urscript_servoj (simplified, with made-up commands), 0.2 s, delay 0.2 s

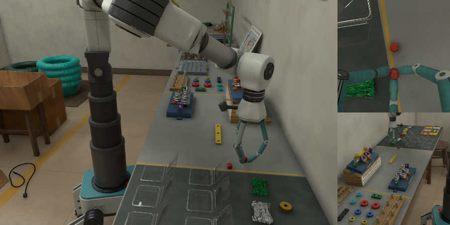R joints 88 77 -116 108 79 -63 -1, 457 -484 46, 1 0 -100, 82 57 0, 13, tips 0 -13 199, 12 7 199, -10 6 199. Torso joints 396. Base. Camera 102 -1157 544, 15 89 -42, 99 -16 0
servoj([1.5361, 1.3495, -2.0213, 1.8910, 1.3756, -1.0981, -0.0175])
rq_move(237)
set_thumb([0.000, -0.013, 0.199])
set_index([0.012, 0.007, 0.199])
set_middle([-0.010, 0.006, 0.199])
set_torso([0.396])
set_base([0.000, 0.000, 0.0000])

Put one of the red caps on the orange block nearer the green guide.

servoj([1.5823, 1.3187, -2.0313, 2.1076, 1.3073, -1.1765, 0.2319])
rq_move(255)
set_thumb([0.000, -0.005, 0.196])
set_index([0.001, 0.000, 0.195])
set_middle([0.001, 0.000, 0.195])
